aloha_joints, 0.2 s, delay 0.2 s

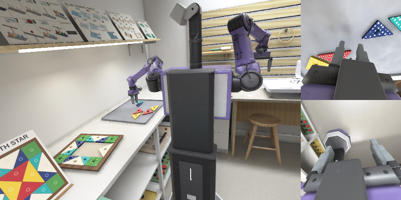R joints 162 -13 -27 98 45 -86 -5, 475 -346 323, 0 0 -100, 0 -100 0, 94. L joints 111 14 -57 77 78 -72 13, 428 622 69, -1 -1 -100, 94 -35 0, 32. Torso joints 709. Base. Camera -834 -142 564, 86 41 -32, 40 -91 -11
[1.932, 0.237, -0.996, 1.349, 1.358, -1.259, 0.229, 0.34, 2.823, -0.227, -0.470, 1.707, 0.791, -1.495, -0.081, 1.00, 0.709, 0.000, 0.000, 0.000]

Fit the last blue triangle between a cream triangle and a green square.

[1.789, 0.347, -0.935, 0.926, 1.336, -1.387, 0.438, 0.34, 2.825, -0.228, -0.470, 1.708, 0.791, -1.497, -0.080, 1.00, 0.709, 0.000, 0.000, 0.000]
